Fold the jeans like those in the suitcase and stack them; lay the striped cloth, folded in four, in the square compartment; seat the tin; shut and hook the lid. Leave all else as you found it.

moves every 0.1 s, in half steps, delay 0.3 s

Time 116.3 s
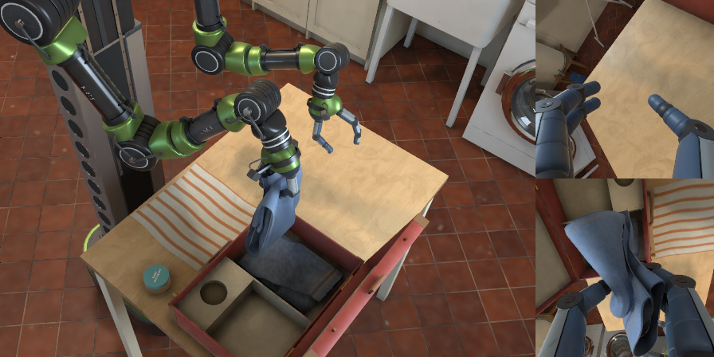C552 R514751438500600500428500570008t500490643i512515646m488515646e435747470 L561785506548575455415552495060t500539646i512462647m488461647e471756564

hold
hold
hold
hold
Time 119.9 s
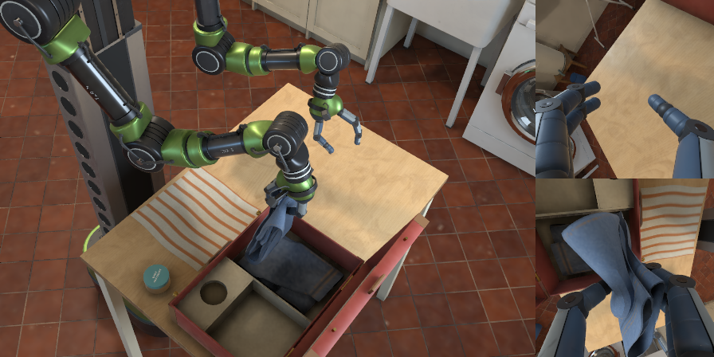C552 R518766438479596517427473562008t500490643i512515646m488515646e441743465 L562785507548575455414552495060t500539646i512462647m488461647e472756563

hold
hold
hold
hold
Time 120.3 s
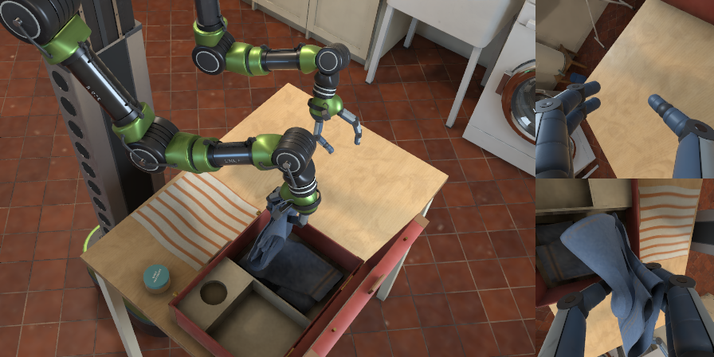C552 R518772438473594522428465559008t500490643i512515646m488515646e443742463 L562785507548575455414552495060t500539646i512462647m488461647e472756563

hold
hold
R497498500
hold
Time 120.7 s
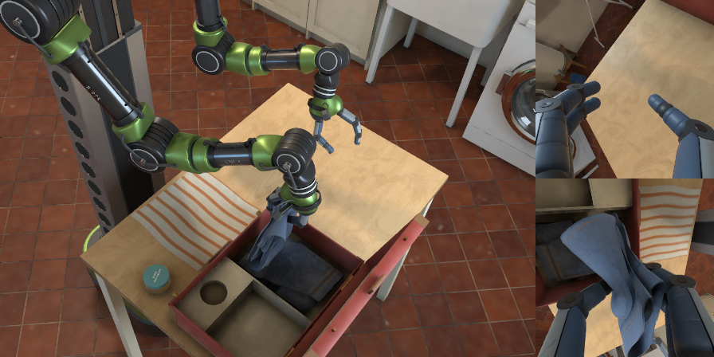C552 R518772438473594522427465559008t500490643i512515646m488515646e443742463 L562785507548575455414552495060t500539646i512462647m488461647e472756563

hold
R497498500
R496498501501500502500
R491498507
R482500517502500503500
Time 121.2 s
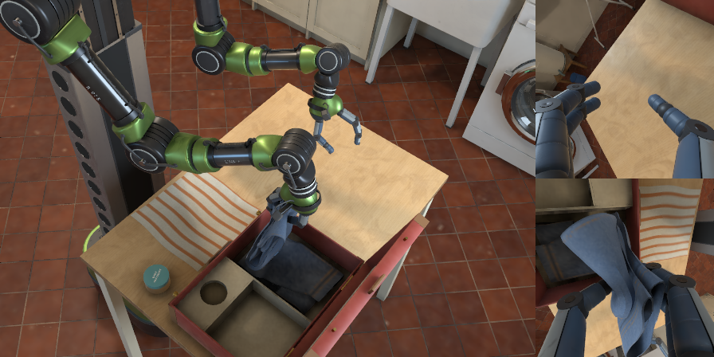C552 R518772437473594522427465559008t500490643i512515646m488515646e443742463 L562785507548575455414552495060t500539646i512462647m488461647e472756563

R473504527504500505500
R467510532505500506500
R465522533506500508500
R470528527
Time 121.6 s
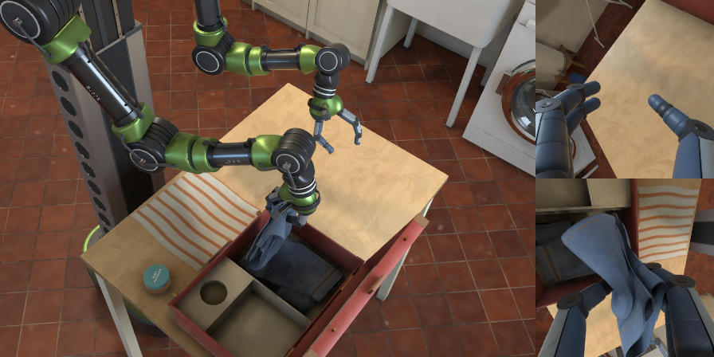C552 R517772438472593523428464559008t500490643i512515646m488515646e443742463 L562785507548575455414552495060t500539646i512462647m488461647e472756563

R478528517504500505500
R486522511
hold
hold
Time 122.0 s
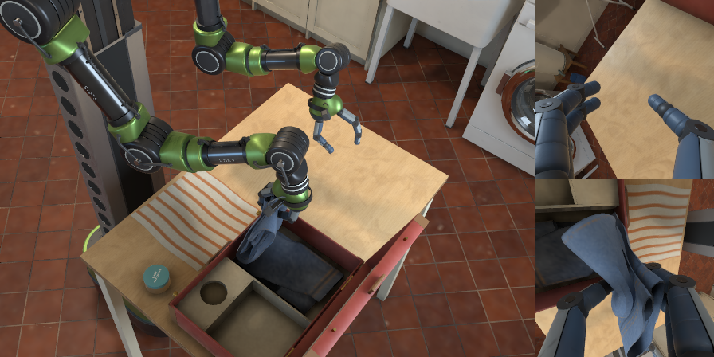C552 R512775443469592525429460558008t500490643i512515646m488515646e439744465 L562785507548575455415552495060t500539646i512462647m488461647e472756563

hold
hold
R497498500
R499500498
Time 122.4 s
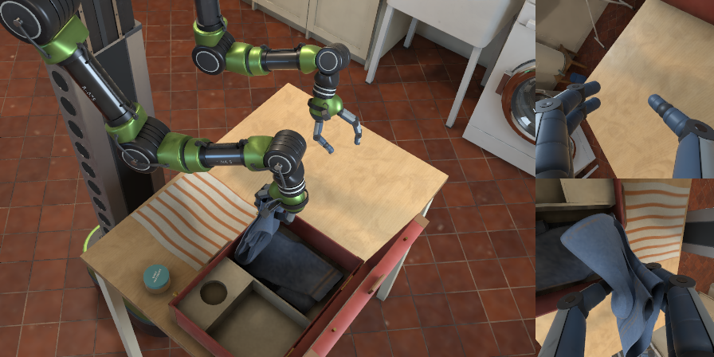C552 R511778445468591526430459558008t500490643i512515646m488515646e438745466 L562785507548575455414552495060t500539646i512462647m488461647e472756563

R503504495
R511510491501500502500
R516514488
R520518484502500503500
R525522477
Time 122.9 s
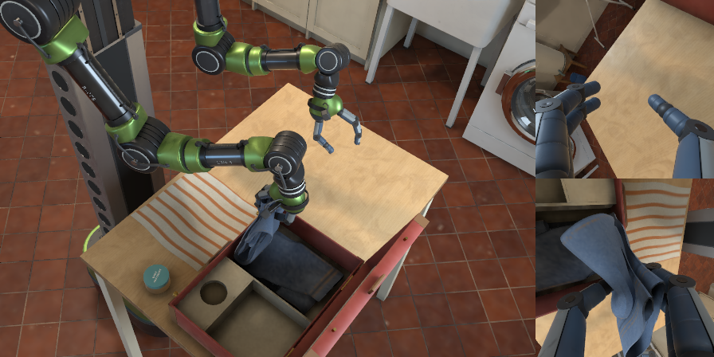C552 R511779444468591526429459558008t500490643i512515646m488515646e438745466 L562785507548575455415552495060t500539646i512462647m488461647e472756563

R528524475
R535528470
R539530466500500500500
R543534461
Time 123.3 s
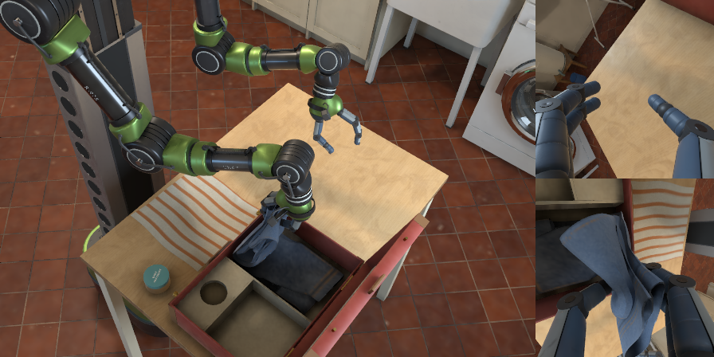C552 R515782441467590527430457557008t500490643i512515646m488515646e441743464 L562785507548575455414552495060t500539646i512462647m488461647e472756563

R544540459
R543544461498500497500
R541546462496500495500
R538546464495500494500
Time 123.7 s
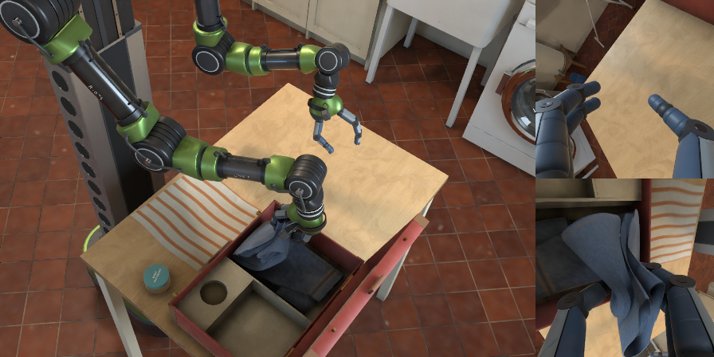C552 R522787436466590527430456557008t500490643i512515646m488515646e447739461 L562785507548575455415552495060t500539646i512462647m488461647e472756563

R533546468494500492500
R530544473493500491500
R525540477493500491500
R522536480493500491500
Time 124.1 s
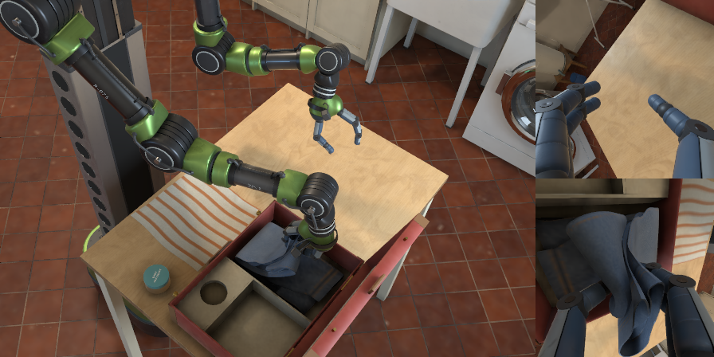C552 R529795430467591526430458558008t500490643i512515646m488515646e453733457 L562785507548575455414552495060t500539646i512462647m488461647e472756563

R518530483493500491500
R514526486493500491500
R511520488494500492500
R508512494497500492500
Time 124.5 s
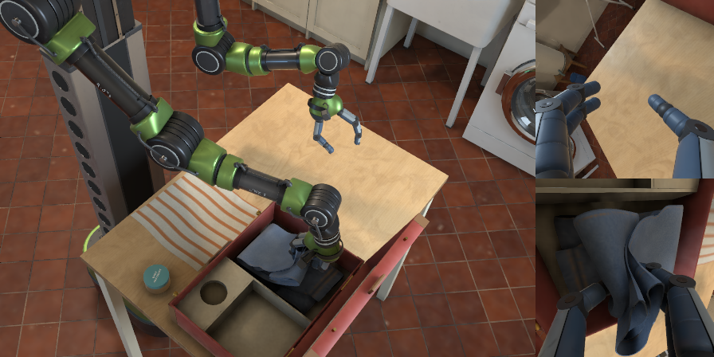C552 R533802426471593523428463559008t500490643i512515646m488515646e457730455 L562785507548575455415552495060t500539646i512462647m488461647e472756563

hold
hold
R497500500499500498500
R497498500
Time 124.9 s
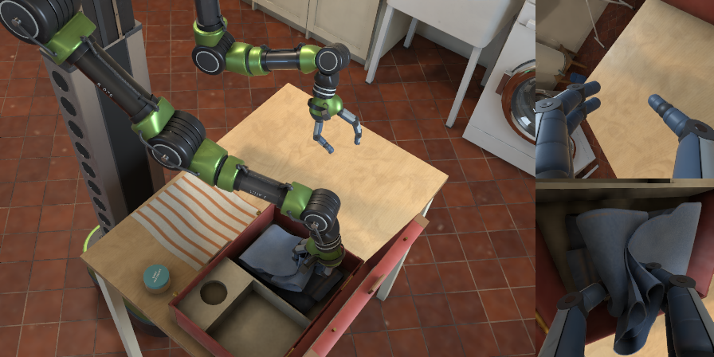C552 R536806424475595520427468560009t500490644i512515646m488515646e458729455 L562785507548575455414552495060t500539646i512462647m488461647e472756563

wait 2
R500504497
R505512493
R507518492
R505518491
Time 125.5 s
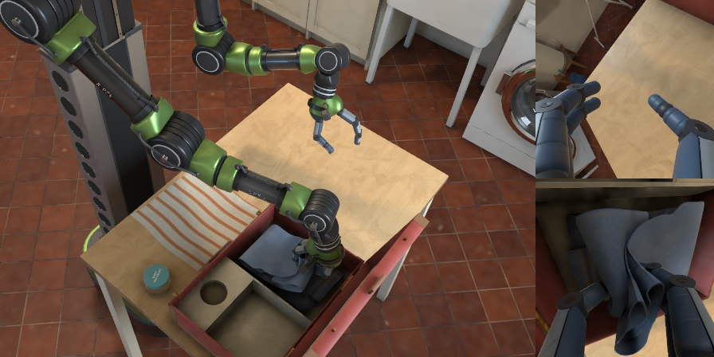C552 R536806424476595520427469560009t500490644i512515646m488515646e457729455 L562785507548575455414552495060t500539646i512462647m488461647e472756563

R503512495
hold
hold
hold
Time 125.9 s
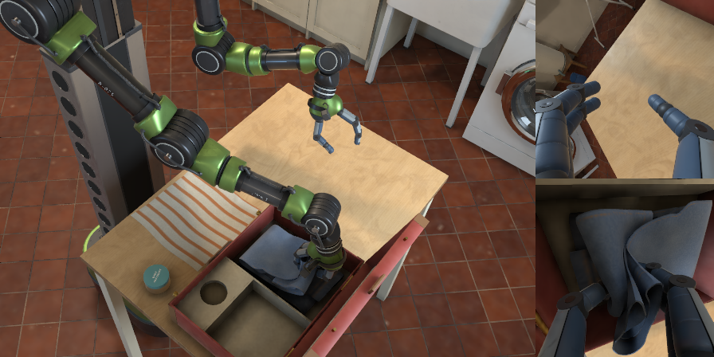C552 R537809423475595520427468560009t500490644i512515646m488515646e460726454 L562785507548575455415552495060t500539646i512462647m488461647e472756563

hold
R499498498m500489496
R502498496t500506497i500493497m500493497
R502496496t500496500i500500499m500500499
R502494496499500498500t500491501i500503500m500503500
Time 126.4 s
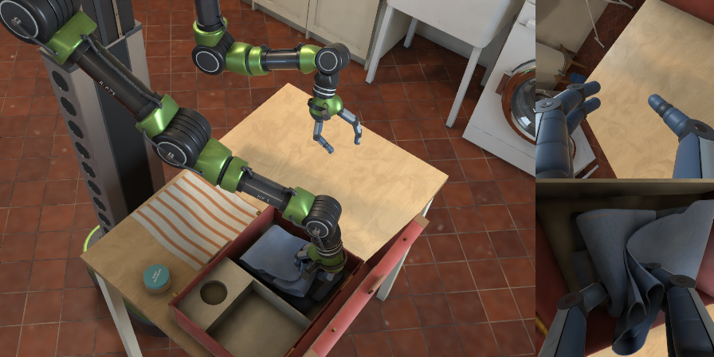C552 R537810422476595520427469560009t500490644i512515646m488515646e461725453 L562785507548575455415552495060t500539646i512462647m488461647e472756563

R502492496498500497500t500487502i500509501m500509501
R502490496t500491501i500507501m500507501
R502488496498500497500t500488500i500511500m500510500
R500488497498500497500t500492500i500504500m500504500
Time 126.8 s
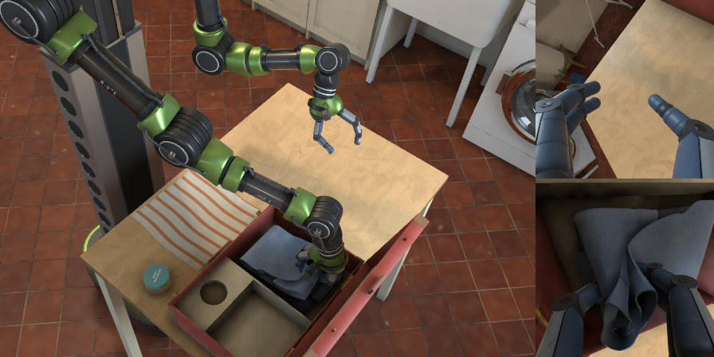C552 R538810422476595519427469560019t500482645i512517646m488517646e462723453 L562785507548575455414552495060t500539646i512462647m488461647e472756563

R500486497498500497500t500490499i500506500m500506500
R500484497498500497500t500492499i500505500m500505500
R502484496498500497500t500492499i500506500m500506500
R502482496498500497500t500493499i500506500m500507500
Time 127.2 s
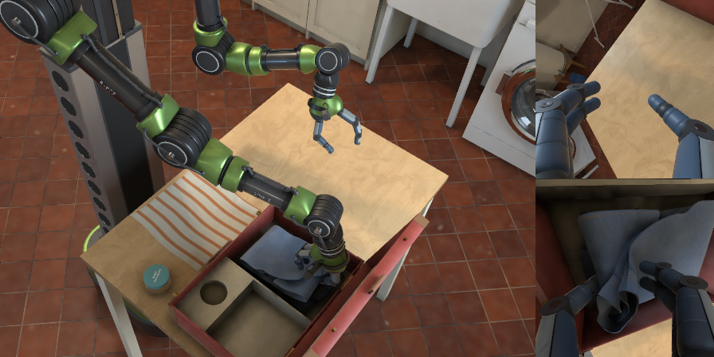C552 R539808421478596518426471561041t500469646i512527647m488526646e462724453 L562785507548575455414552495060t500539646i512462647m488461647e472756563

R502482496498500497500t500495500i500505500m500506500
R500480497498500497500t500496500i500507500m500507500
R500476497498500497500t500501501
R502470496496500495500i500504500m500504500
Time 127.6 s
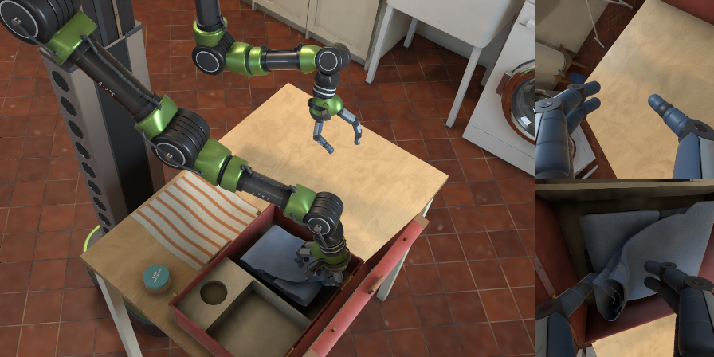C552 R540806420479596517426473561058t500459645i512533647m488533646e460726453 L562785507548575455414552495060t500539646i512462647m488461647e472756563

R505464496495500494500
R506458495494500492500
R505450496493500491500i500501500
R499442498493500491500
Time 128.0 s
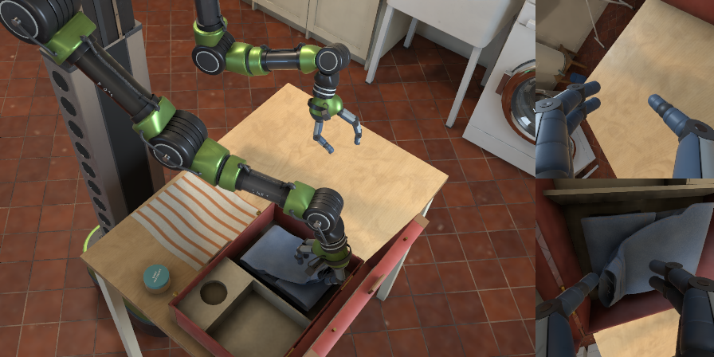C552 R540802420481597515425476562064t500458645i512539647m488539646e459727454 L562785507548575455414552495060t500539646i512462647m488461647e472756563

R491436502490502487500
R478434507489506486500
R460432514486514486500
R444436519486520486500
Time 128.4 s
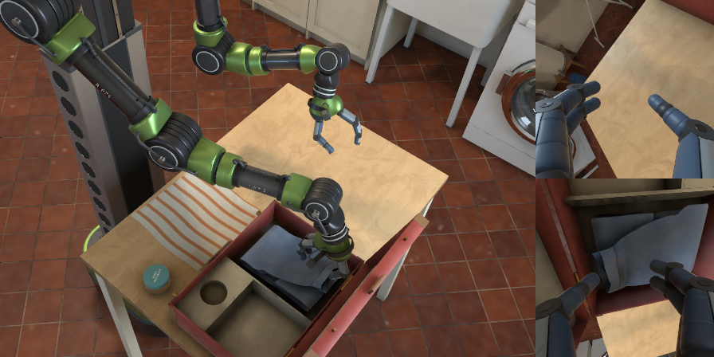C552 R542794419486598511424482563064t500459645i512539647m488539646e456731456 L562785507548575455414552495060t500539646i512462647m488461647e472756563

R429444523486524486500
R423456525487526487500
R432470521493524491500
R446482515496520495500
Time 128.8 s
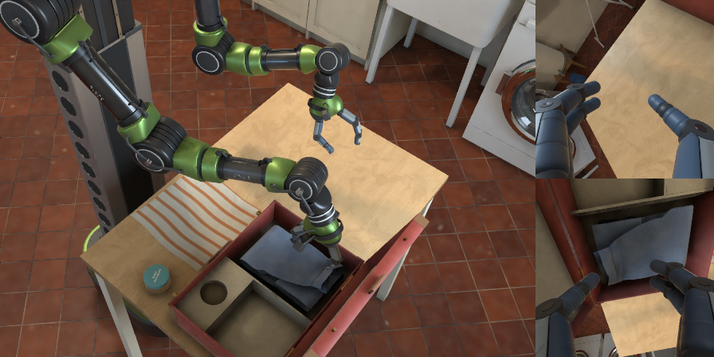C552 R536784421495600504428494569064t500459645i512540647m488539646e447739460 L562785507548575455414552495060t500539646i512462647m488461647e472756563

R468490508
R483496504
hold
hold
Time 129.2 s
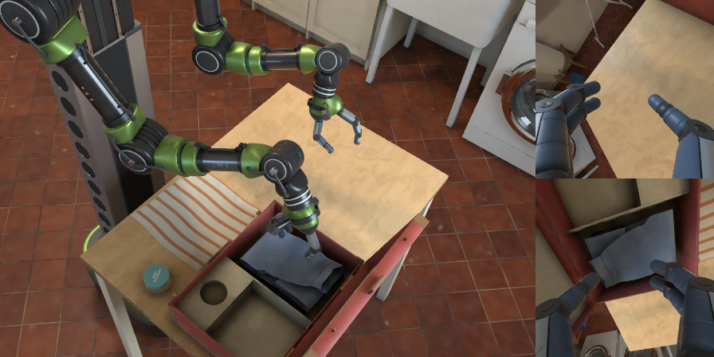C552 R526779424501600500437501578064t500459645i512540647m488539646e436746465 L562785507548575455415552495060t500539646i512462647m488461647e472756563

hold
B499500500
B493498500
B482495500
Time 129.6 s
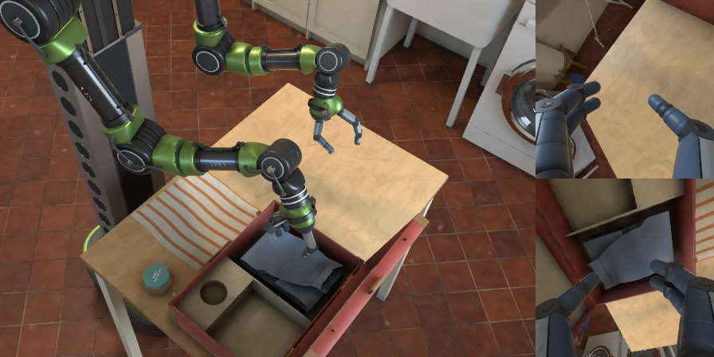C552 R525779424500600500438500579064t500459645i512540647m488539646e435747466 L562785507548575455414552495060t500539646i512462647m488461647e472756563

B468491500
B456487499
B448485499
B442484499
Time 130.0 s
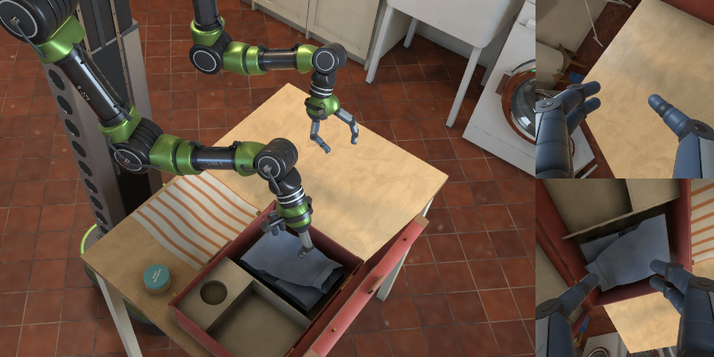C552 R521780426500600500438500579064t500459645i512540647m488539646e432747467 L558786509548576455414551495060t500539646i512462647m488461647e468756564

B440483499
B442483499
B448485500
B455488500
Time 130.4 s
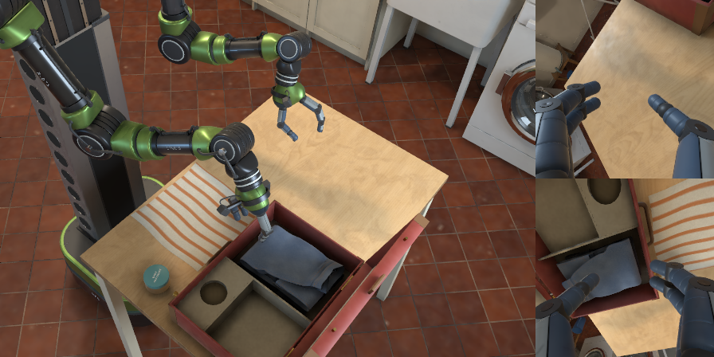C552 R497778436501600500438500579064t500459645i512540647m488539646e411747476 L534785518548575455415552495060t500539646i512462647m488461647e447756573

B465490499
B478493499
B491497500
hold
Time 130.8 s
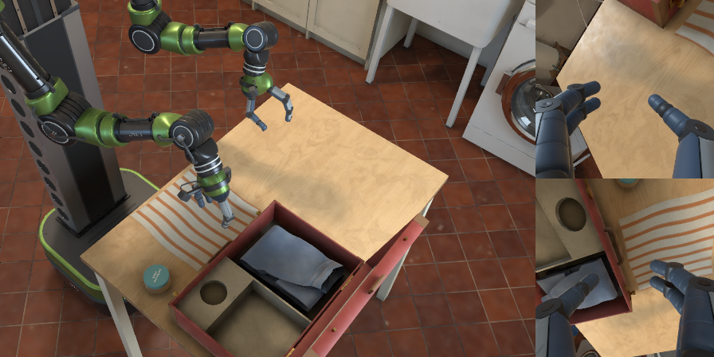C552 R476779444501600500439500579064t500459645i512540647m488539646e390746485 L514785527548575455415552495060t500539646i512462647m488461647e427756582

hold
hold
hold
hold
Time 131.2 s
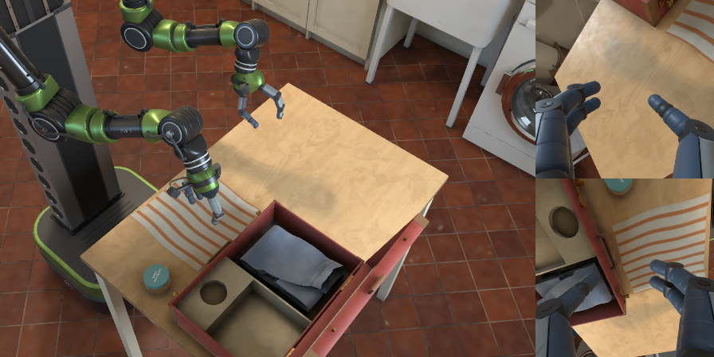C552 R473779445501600500439500579064t500459645i512540647m488539646e384746488 L510785528548575455415552496060t500539646i512462647m488461647e421756585

hold
hold
hold
hold
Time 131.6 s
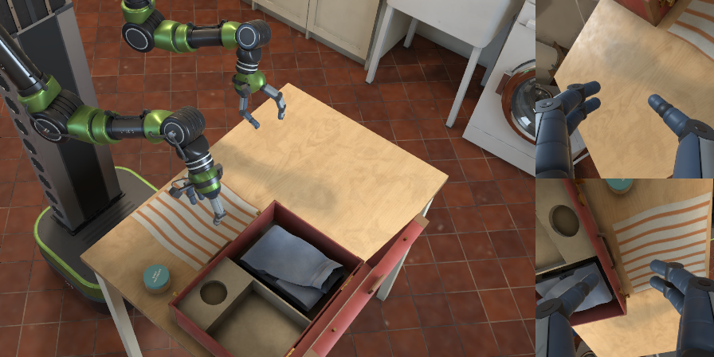C552 R473779446500600500439500579064t500459645i512540647m488539646e384747488 L510785528548575454415552495060t500539646i512462647m488461647e421756585

hold
hold
hold
R497494500 L497492500
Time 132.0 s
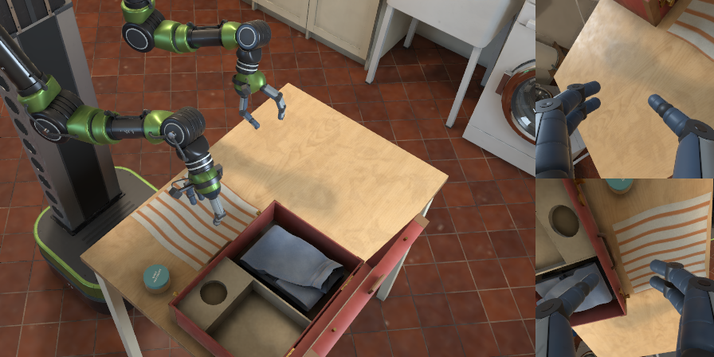C552 R473779445500600500439500579064t500459645i512540647m488539646e384746488 L511786528548575455414552496060t500539646i512462647m488461647e421756585

R497480500e502480499 L497480500e503482498
R500464500e502462499 L500464500e502464499
R498450501e502448499 L500452500e502450499
R498452501e502450499 L498452501e502450499
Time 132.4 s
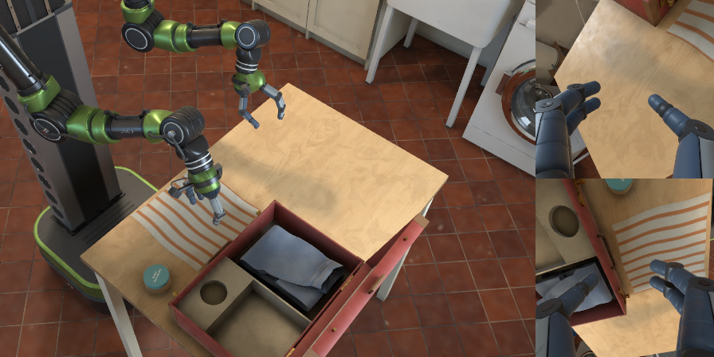C552 R473779445500600500439500579064t500459645i512540647m488539646e384747488 L510785528548575455414552496060t500539646i512462647m488461647e421756585

R496464501e502464499 L496464501e502464499
hold
hold
hold
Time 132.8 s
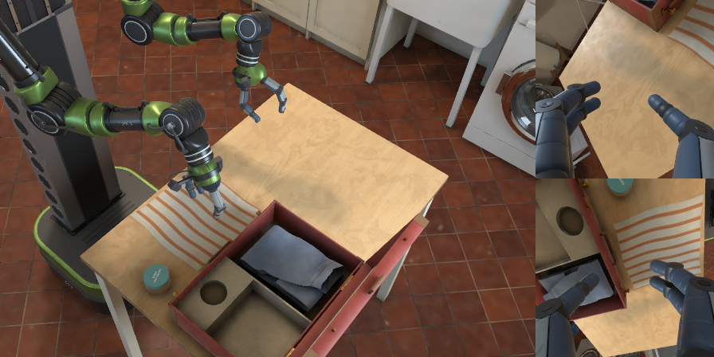C552 R473771445500600500439500579064t500459645i512540647m488539646e384740488 L511778528548575455415552495060t500539646i512462647m488461647e421750585

R497500500500502500500 Lm500501500
R491504502499512498500 L496502498502500499500
R485510504498522497500t500501500i500499500m500499500 L493506498503500498500t500499500
R479514506496530495500m500499500 L489510496505502496500i500501500
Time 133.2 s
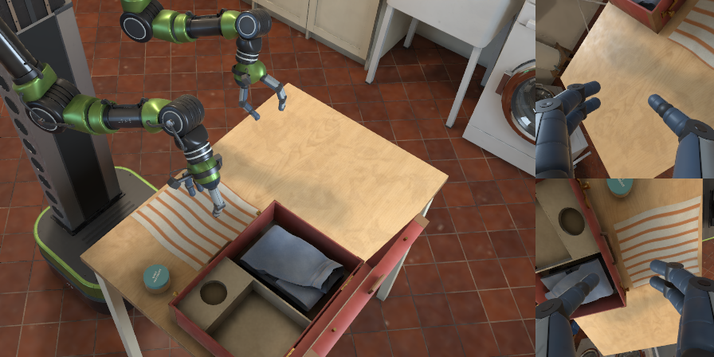C552 R473770445500600500439500579064t500459645i512540647m488539646e384738488 L510777528548575455414552496060t500539646i512462647m488461647e421747585

R476516509496534495500 L486510496506502498500
R475518507498536494500 L486512496506502498500m500501500
R475518507497538492500 L485512494506502498500
R475520507497538492500t500501500 L483514495506502498500i500501500
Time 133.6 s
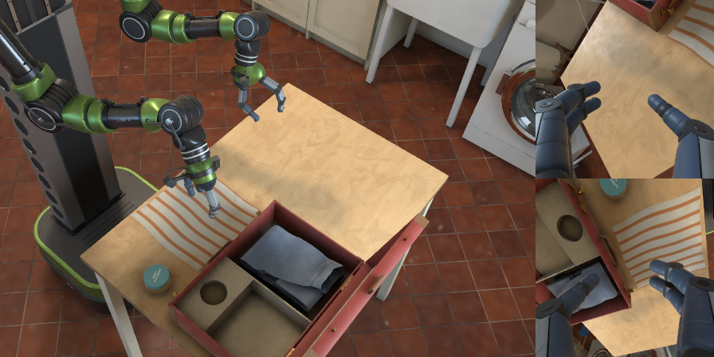C552 R471772446502600499448502586063t500459645i512539647m488539647e382739489 L510778528548575456415553497059t500538646i512462647m488462647e420747585

R473520508497538492500 L482514494506502498500t500499500
R472520510497538492500t500504500i500497500m500497500 L481514495506504498500t500496499i500503499m500503499
R472520510497540492500t500501500i500499500m500499500 L481514495506504498500t500499500i500501500m500501500
R470520511498540491500t500504500i500497500m500497500 L478516495506504498500i500501500m500501500
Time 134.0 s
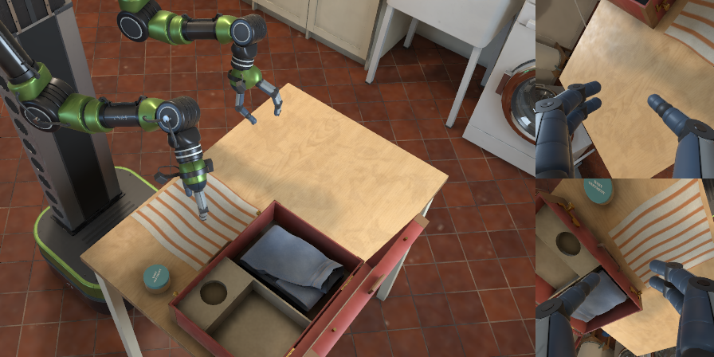C552 R468775447505600496467505594062t500460645i512539647m488539647e379740491 L508780527549576458416554500058t500538646i512462647m488463647e419747585

R470522511498542491500t500501500i500499500m500499500 L478516495506504498500t500500501
R467524511498542491500 L477518493506504498500i500501500m500501500
R467524511498544491500i500499500 L477518493506506498500t500499500
R465524510498544488500 L474520493506506498500i500501500m500501500
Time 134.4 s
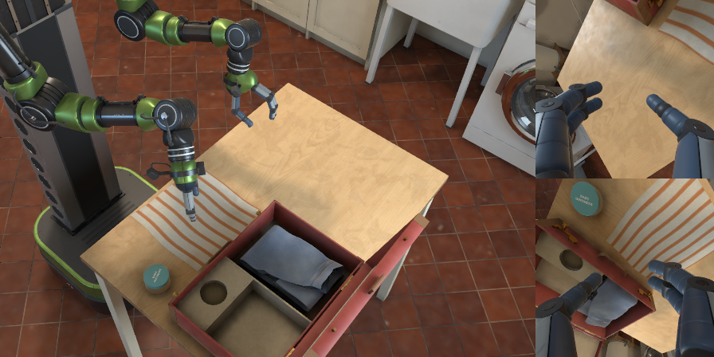C552 R464778449509599493489508599057t500463646i512537647m488537647e376742493 L505783526549577459416554503056t500537645i512464647m488464647e417747586

R465526510500544487500t500501500 L471522492506508498500t500499499
R463526511500546487500i500499500m500499500 L467522491506508498500t500495499i500503500m500503500
R460528511500546487500 L464524490507508499500t500499500i500501500m500501500
R459528512500548484500t500504500i500497500m500497500 L460526491509510498500t500497500i500503500m500503500
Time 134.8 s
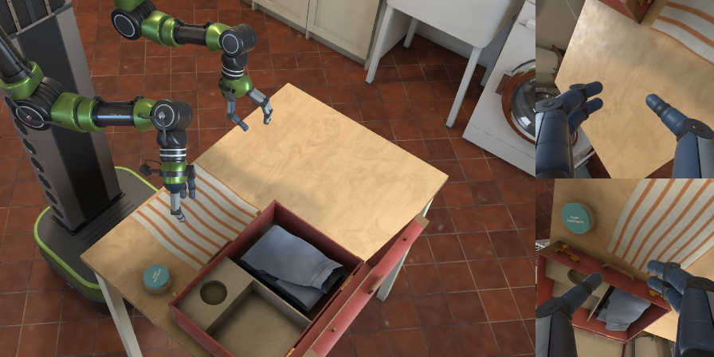C552 R459783450512599490514508599056t500463646i512536647m488537647e372743495 L501786525548578461417555508054t500536646i512465647m488465647e415747587

R456528512500548484500t500502500i500498500 L458526492509510498500t500500501i500501500m500501500
R456530512502548483500t500503500i500497500m500497500 L457526491509510498500i500501500m500501500
R456530512502548483500t500501500i500499500m500499500 L454526491509510498500t500499500
R456532515503548482500i500499500m500499500 L453528492509512498500t500500499i500501500m500501500
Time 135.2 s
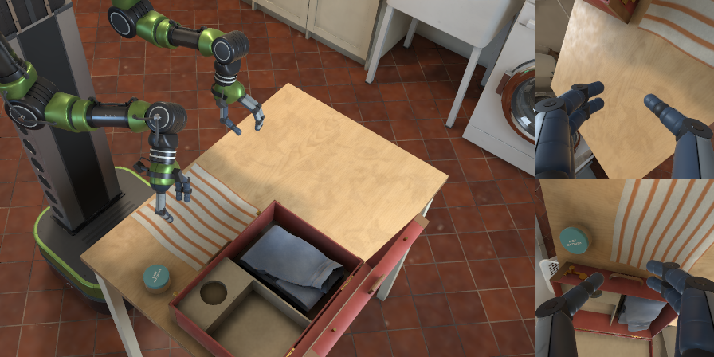C552 R453787452517597486539506592053t500465646i512535647m488535647e367744496 L496791523547579462418556514049t500533645i512467647m488467647e412747589

R457530516503548482500t500501500 L453530492509512498500t500499500
R458530518503548482500i500498500m500498500 L453528492509512498500i500502500m500502500
R459530520505548481500i500499500m500499500 L453528492509510498500i500501500m500501500
R461530521506548482500t500504499i500497499m500497499 L454528493509510498500t500496499i500503499m500503499
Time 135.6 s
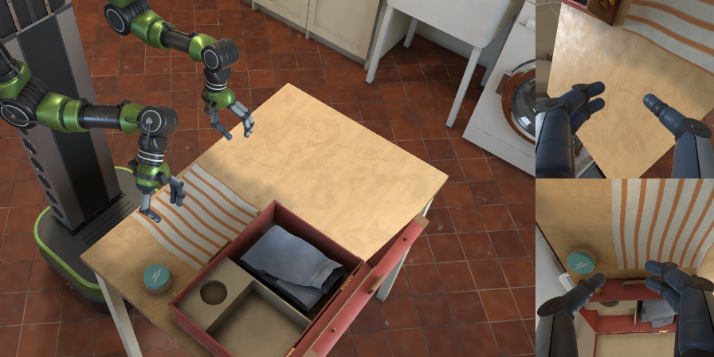C552 R446792454523596482562500578050t500467646i512533647m488533647e361746498 L489795522546581463420556521048t500532645i512467647m488467647e409747591

R462530523508546481500t500501500i500498500m500498500 L457526494507510499500t500499500i500502500m500502500
R463528524508546481500t500503500i500497500m500497500 L458524495507510499500t500497499i500503500m500503500
R464528526508546481500t500500501 L458522495507510499500t500500501i500501500m500501500
R466526527509546480500t500503500i500498500 L458522495507510499500t500497500i500502500m500502500
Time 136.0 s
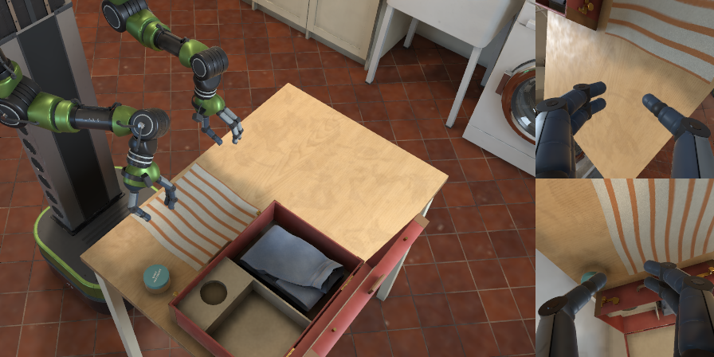C552 R440797457527594477580491559045t500469645i512531646m488531646e356747499 L481800520545582464422555529044t500530645i512469646m488469646e407747594

R468526528509544480500t500501500i500499500m500500501 L459522497507510499500t500500501i500501500m500501500
R470526529511544481500m500499500 L460520498507510499500
R471526528511542481500m500499500 L460520498506508501500t500499500
R471524528511540481500i500499500m500498500 L462518497506508501500t500499499i500501500m500501500
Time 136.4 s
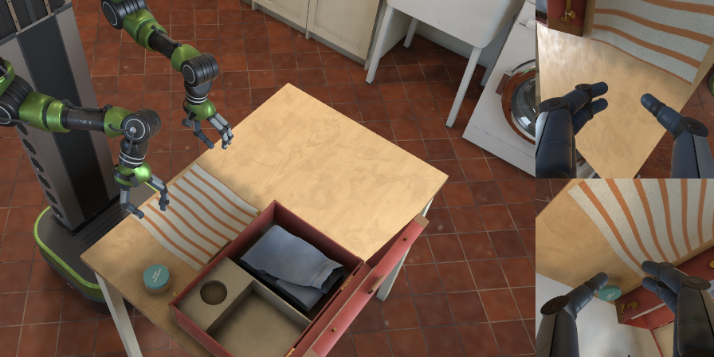C552 R435802461531591474591479536042t500471646i512529647m488529646e350747501 L475804520543583465424554535040t500529646i512471646m488471646e406747596

R471524528511540481500t500501500i500499500m500499500 L463518499504508499500i500499500m500499500
R471524528512540480500t500504499i500497499m500497499 L463518499504508499500i500501500m500501500
R474524528512538480500t500501500i500498500m500498500 L464518500504508499500i500499500m500499500
R476522527513536482500t500503500i500498500m500497500 L466518499506508501500t500497500i500502500m500503500
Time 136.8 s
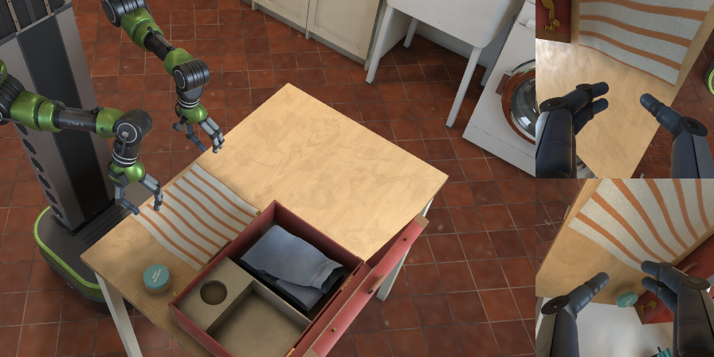C552 R430806465535589471594468513040t500471646i512528647m488528647e344747502 L469807519542584466426553541039t500528645i512472646m488472646e406746599

R476522527513536484500t500499500i500501500m500501500 L467518501506508501500t500499500m500502500
R477522526514536486500i500499500m500499500 L467520501506508501500t500497500i500503500m500503500
R477522523514536486500t500499500 L470520501506508501500t500500501m500501500
R479522525514534486500m500499500 L470520501506506501500t500497500m500502500
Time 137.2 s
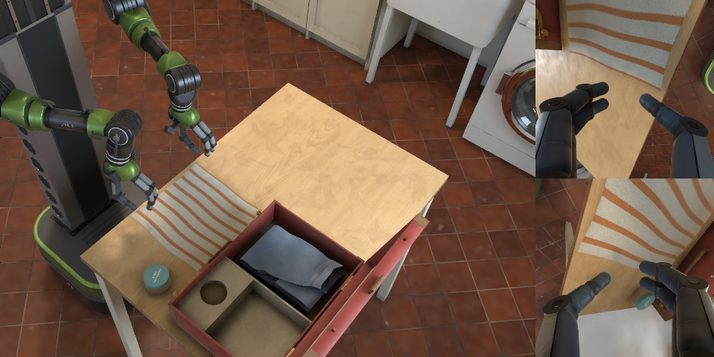C552 R427810470538587469590458490035t500474645i512526646m488526646e338747503 L463810519540585467428552546037t500527645i512472646m488473646e405746601

R480522523516532488500i500501500 L472520500506506501500t500500501i500500501m500500501
R480522523516532488500t500503500i500498500m500498500 L472520500506506501500t500501500
R480522523517532489500t500500501i500501500m500501500 L473522501506506501500
R483522524515532490500t500503500i500498500m500498500 L474522500504506499500i500501500
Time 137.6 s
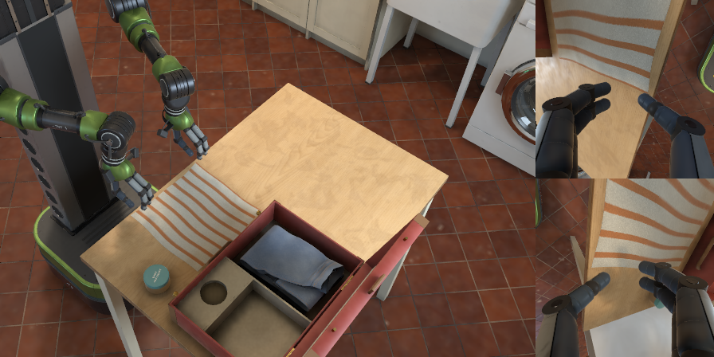C552 R423813473538587468583453470036t500473645i512526646m488526646e334747504 L458814519539586468430550550033t500525645i512474646m488475646e406746602

R483522524517530492500t500499500i500500501m500501500 L477522500504506499500
R488516517511522494500 L483516501503506500500m500501499
Rt500499500m500501500
hold
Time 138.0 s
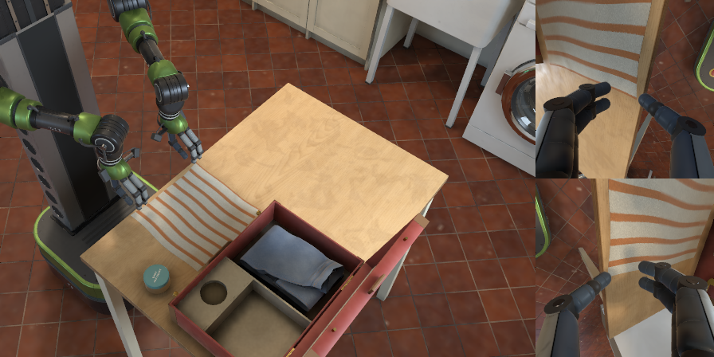C552 R421817477538587469573451452034t500474646i512525646m488525646e330746505 L454817519538587469431549554035t500526646i512474647m488474647e407746602

hold
hold
hold
hold
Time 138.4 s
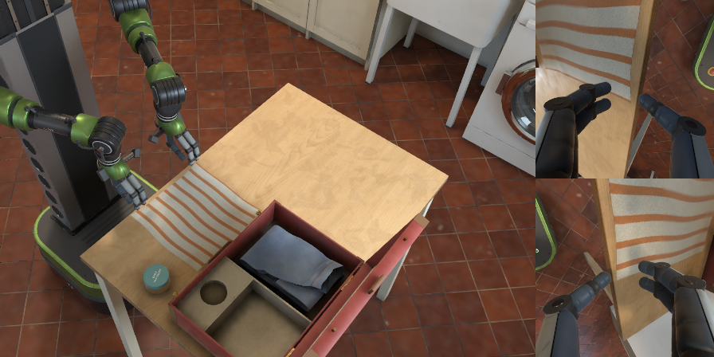C552 R420819479537588469568452445035t500473646i512525647m488525646e328746506 L453819519537588469432548556034t500527646i512475647m488475646e407746603

R500502500 L498502501
R500506500 L500506500501500502500i500499499m500499500
R502514499501500502500 L502514499
R503520498 L503520498502498503500t500502500i500498500m500498500
R506528498 L505528496504498505500
R506534498503500500500 L506534495505500506500m500498500
R505534496 L507534492505500506500i500499500
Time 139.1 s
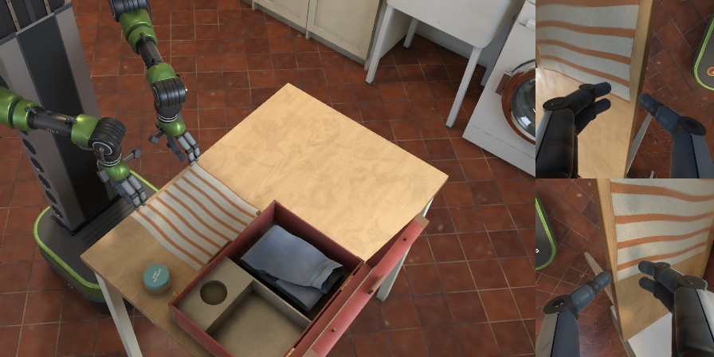C552 R420820478537588469568452444035t500473646i512525647m488525646e329746505 L453820519537588470432548556035t500527646i512474646m488475646e408746602

R503532498501500502500 L506532495
R502524499501500502500 L505524496502500503500
R502516499 L502516499
L500508500501500502500
